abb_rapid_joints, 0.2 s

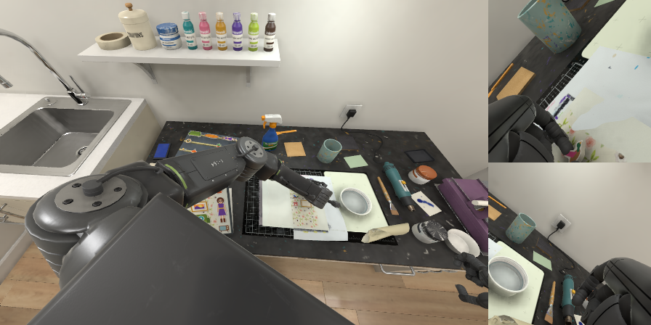R joints -50 52 41 130 70 -40 -9, 378 -380 234, 28 9 -96, 91 28 30, 22, tips 14 15 90, 14 63 92, 6 37 62, -8 34 55, -18 33 50. L joints 63 -2 -113 61 32 -65 109, 534 -41 13, 0 0 -100, -96 -28 0, 3, tips 16 -27 90, 15 -48 91, 6 -38 53, -8 -36 47, -18 -35 43. Torso joints 797. Base. Head 31 54. Camera 115 36 697, 49 31 -81, 52 -85 0
T_ROB_R: MoveAbsJ [-50.0,51.9,41.3,130.0,69.9,-40.1,-9.0], vmax, fine, tool0;
T_ROB_R: g_MoveTo 22.1;
T_ROB_R: Set_thumb [13.7,15.4,90.3];
T_ROB_R: Set_index [13.6,63.5,91.7];
T_ROB_R: Set_middle [5.6,36.6,61.9];
T_ROB_R: Set_ring [-8.3,33.8,55.3];
T_ROB_R: Set_little [-17.9,32.6,49.8];
T_ROB_L: MoveAbsJ [62.6,-2.0,-112.6,60.8,32.1,-65.3,108.9], vmax, fine, tool0;
T_ROB_L: g_MoveTo 3.0;
T_ROB_L: Set_thumb [16.0,-27.4,90.1];
T_ROB_L: Set_index [15.4,-48.0,91.3];
T_ROB_L: Set_middle [5.6,-38.0,52.7];
T_ROB_L: Set_ring [-8.2,-35.8,47.1];
T_ROB_L: Set_little [-18.4,-35.0,43.0];
Set_torso [796.9];
Set_base [0.0,0.0,0.0];
Set_head [31.5,54.4];

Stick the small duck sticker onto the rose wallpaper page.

T_ROB_R: MoveAbsJ [-50.0,51.9,41.5,130.1,70.0,-40.2,-8.9], vmax, fine, tool0;
T_ROB_R: g_MoveTo 22.5;
T_ROB_R: Set_thumb [13.7,15.2,90.3];
T_ROB_R: Set_index [13.7,63.1,91.8];
T_ROB_R: Set_middle [5.6,36.6,62.0];
T_ROB_R: Set_ring [-8.3,33.9,55.2];
T_ROB_R: Set_little [-17.8,32.6,49.8];
T_ROB_L: MoveAbsJ [61.3,-1.9,-110.8,60.1,30.8,-65.8,108.0], vmax, fine, tool0;
T_ROB_L: g_MoveTo 2.7;
T_ROB_L: Set_thumb [15.9,-26.4,90.1];
T_ROB_L: Set_index [15.4,-49.0,91.3];
T_ROB_L: Set_middle [5.6,-38.0,52.6];
T_ROB_L: Set_ring [-8.4,-35.1,46.7];
T_ROB_L: Set_little [-18.1,-35.0,43.0];
Set_torso [795.7];
Set_base [0.0,0.1,0.0];
Set_head [31.4,54.4];
